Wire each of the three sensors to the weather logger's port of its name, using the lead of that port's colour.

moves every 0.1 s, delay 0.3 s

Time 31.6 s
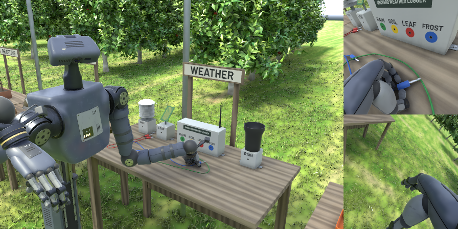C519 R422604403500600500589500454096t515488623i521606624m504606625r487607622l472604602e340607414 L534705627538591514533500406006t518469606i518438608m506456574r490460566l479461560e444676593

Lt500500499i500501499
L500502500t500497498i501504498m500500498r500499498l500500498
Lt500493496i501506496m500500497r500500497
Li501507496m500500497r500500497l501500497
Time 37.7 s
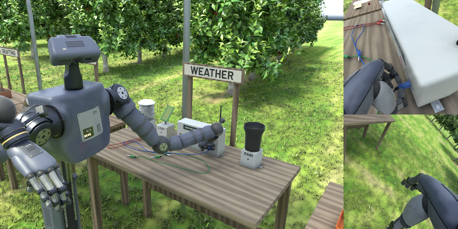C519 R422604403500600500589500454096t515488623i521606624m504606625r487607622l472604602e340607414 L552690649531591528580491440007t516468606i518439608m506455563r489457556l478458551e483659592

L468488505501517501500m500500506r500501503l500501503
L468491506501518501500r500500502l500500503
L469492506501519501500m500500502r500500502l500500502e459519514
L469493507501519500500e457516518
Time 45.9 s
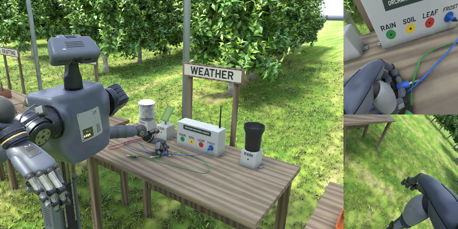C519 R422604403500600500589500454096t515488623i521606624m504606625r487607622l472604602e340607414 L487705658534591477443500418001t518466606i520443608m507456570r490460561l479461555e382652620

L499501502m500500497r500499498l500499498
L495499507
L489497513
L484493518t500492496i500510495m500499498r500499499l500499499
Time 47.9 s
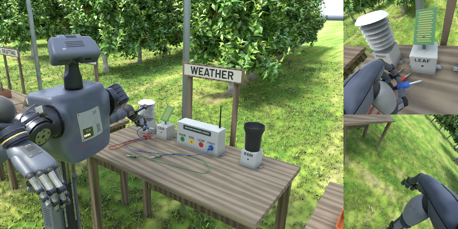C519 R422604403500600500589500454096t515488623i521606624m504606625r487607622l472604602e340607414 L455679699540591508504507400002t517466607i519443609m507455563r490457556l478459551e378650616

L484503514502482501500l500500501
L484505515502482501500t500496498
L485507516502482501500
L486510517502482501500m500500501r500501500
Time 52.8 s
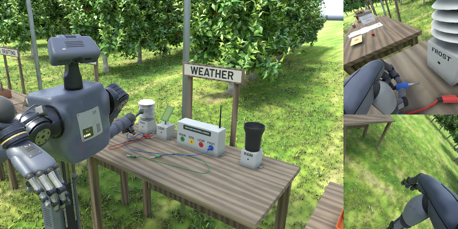C519 R422604403500600500589500454096t515488623i521606624m504606625r487607622l472604602e340607414 L429696719526591531563508423003t518467607i518443609m507455564r490457557l478459552e391661614

L491510492497513498500i502508496
L494513495498509498500t501493496r500500499l500500499
L497516497498505499500t501495498i501506497m500500499
L500513499
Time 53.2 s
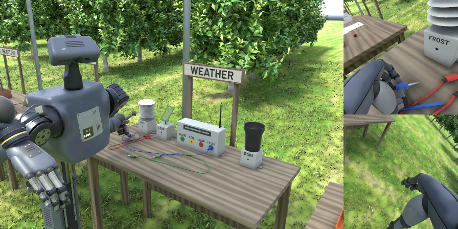C519 R422604403500600500589500454096t515488623i521606624m504606625r487607622l472604602e340607414 L424699714536592519544502410002t517467607i518443609m507455564r490457557l478459552e380655611

L500507500500501500500m500500501l500500501
Lr499500501
L500501500
hold
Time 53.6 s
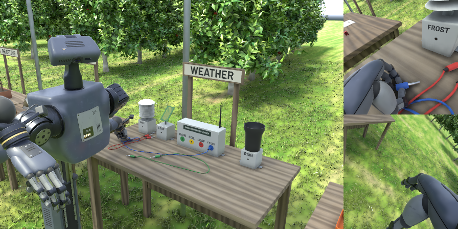C519 R422604403500600500589500454096t515488623i521606624m504606625r487607622l472604602e340607414 L424704713537591516539500408002t518467607i518443609m507455563r490457556l478459551e380655610

hold
Lt500496498i501505497m500500501
Lt499499499i500500498m500501504r500500502l501500501
Lt499504501i499494499m500501507r501502506l501502505
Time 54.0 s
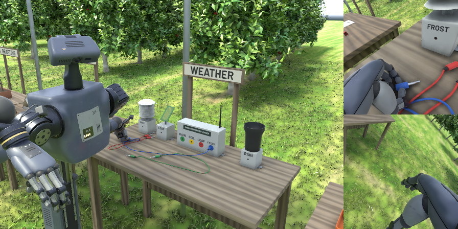C519 R422604403500600500589500454096t515488623i521606624m504606625r487607622l472604602e340607414 L424704713537591516539500408002t518467607i518443609m507455564r489457557l478459552e380655610

Lt499506501i499491499m500502505r501504506l501503505
Lt499506501i499492500m500502504r500502506l500501505
Lt500505499i500496500m499500504r500501503l500500503
Lt500503499i500499500
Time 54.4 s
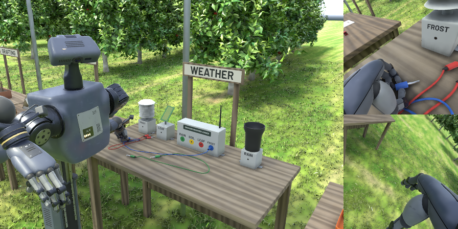C519 R422604403500600500589500454096t515488623i521606624m504606625r487607622l472604602e340607414 L424704713537591516539500408008t517470607i518437608m507457570r490460562l479461556e380655610

Lr500499501
hold
hold
hold
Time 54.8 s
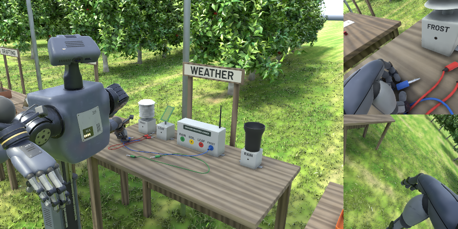C519 R422604403500600500589500454096t515488623i521606624m504606625r487607622l472604602e340607414 L424704713537591515539500408014t517474606i517433608m506457574r490460565l478461559e380655610

Lt500499500
L500497500e497497501
L500489499500499500500e495495501
L498483497500497500500
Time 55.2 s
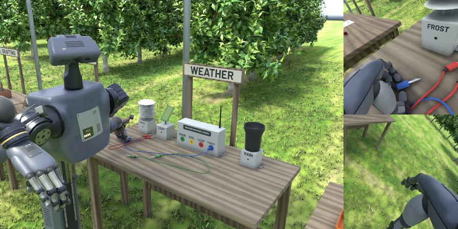C519 R422604403500600500589500454096t515488623i521606624m504606625r487607622l472604602e340607414 L424704713537591515539500408014t517474606i517433608m506457574r490460566l478461559e380655610

L495481493500493500500
L492484489500489500500
L491488487500486500500
L492492487500486500500
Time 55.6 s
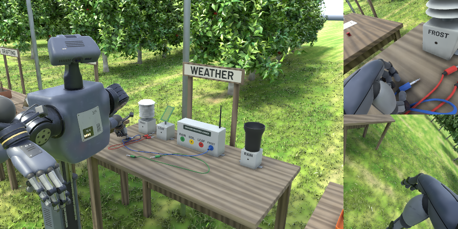C519 R422604403500600500589500454096t515488623i521606624m504606625r487607622l472604602e340607414 L423698712536591517544500410013t517473606i517433608m506457574r490460566l478461559e378654609

L494495490500489500500
L496497494500493500500
hold
hold
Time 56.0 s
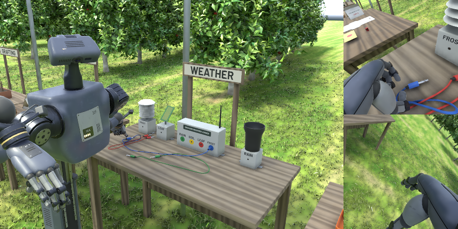C519 R422604403500600500589500454096t515488623i521606624m504606625r487607622l472604602e340607414 L419694706533591524560500420013t517473606i517433608m506457574r490460566l478461559e380657604

L500500500
hold
L502502502500501500500
L506507507500504500500
L510511513500506500500
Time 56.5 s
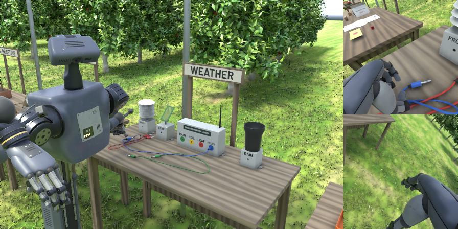C519 R422604403500600500589500454096t515488623i521606624m504606625r487607622l472604602e340607414 L419694706532591525562500422013t517473606i517433608m506457574r490460566l478461559e380658603

L512513516500507500500
L511515514500507500500
L506514509
L502512503500502500500
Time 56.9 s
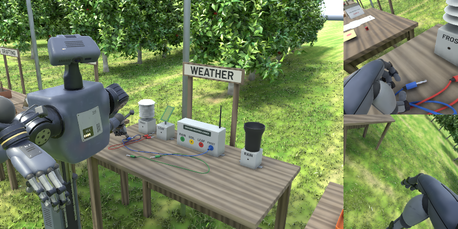C519 R422604403500600500589500454096t515488623i521606624m504606625r487607622l472604602e340607414 L422698710534591522556500417013t517473606i517433608m506457574r490460566l478461559e382657607

L501511500
L500511500
hold
Lt500499500
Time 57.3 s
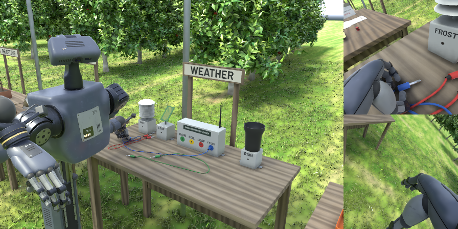C519 R422604403500600500589500454096t515488623i521606624m504606625r487607622l472604602e340607414 L424704713535591521552500415013t517473606i517433608m506457574r490460566l478461559e383658609

hold
hold
hold
Lt500495500i501505500
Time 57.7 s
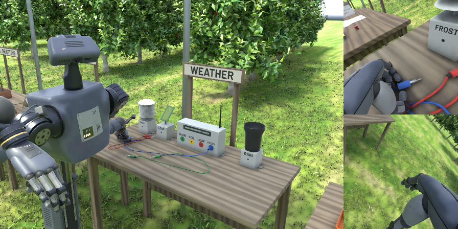C519 R422604403500600500589500454096t515488623i521606624m504606625r487607622l472604602e340607414 L424704713535591521552499415013t518473606i517433608m506457574r490460566l478461559e384658609

hold
L500502500i500505500
Li500505500
Li500505500
Lt500496500i501505500
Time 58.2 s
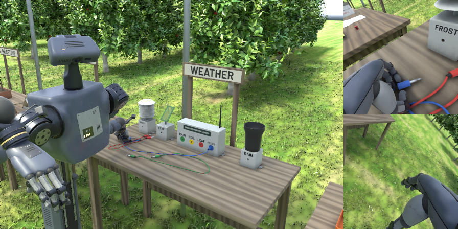C519 R422604403500600500589500454096t515488623i521606624m504606625r487607622l472604602e340607414 L424704713535591521552499414009t518472607i518437608m506457574r490460566l478461559e384658609

Lt500495500i501505500
Li500505500
Lt499498498i500502498
Lt500494496i501506496m500499498r500500498l501500499
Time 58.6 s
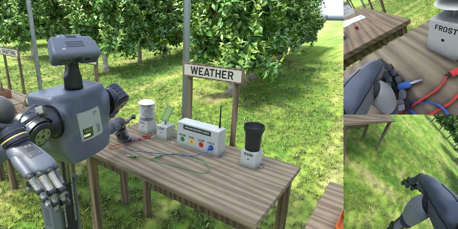C519 R422604403500600500589500454096t515488623i521606624m504606625r487607622l472604602e340607414 L424704713535591521552499415005t518470607i519442608m506457574r490460566l478461559e384658609

Lt500490495i502509495m501500497r500500497l501500497
Li502510495m501500497r500500497
Lt500491496m500500497r500500497l501500497
Lm500500497r500500497
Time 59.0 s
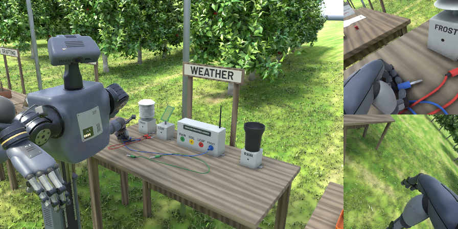C519 R422604403500600500589500454096t515488623i521606624m504606625r487607622l472604602e340607414 L424705713535591521552499415002t518468606i519444608m506457573r490460565l479461559e384658609

Lm500500497r500500497l500500498
hold
Lm500500497r500500497l500500498
hold
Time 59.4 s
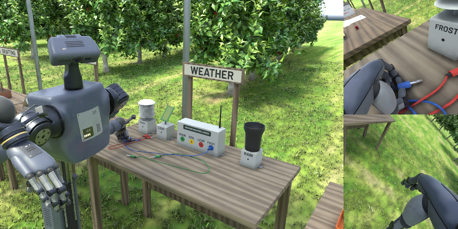C519 R422604403500600500589500454096t515488623i521606624m504606625r487607622l472604602e340607414 L424705713535591521552500415002t518467607i519444608m506457569r490460561l479461555e384659609

L500497501m500500497r500499497l500499498
L501487502501499500500
L503477504502496501500
L508472508504491502500m500499499r499499499l500499499
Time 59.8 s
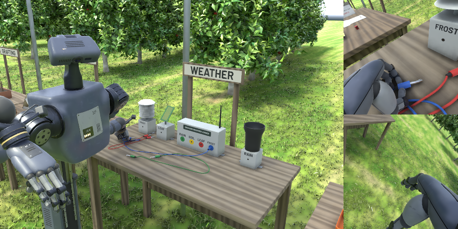C519 R422604403500600500589500454096t515488623i521606624m504606625r487607622l472604602e340607414 L424704713535592521552499415001t518467607i519444608m507457565r490460558l479460553e384658609

L512473511505487504500e517506515
L514479514506485505500
L515488516506484505500m500499499r500498499l500499500
L515499518505485505500
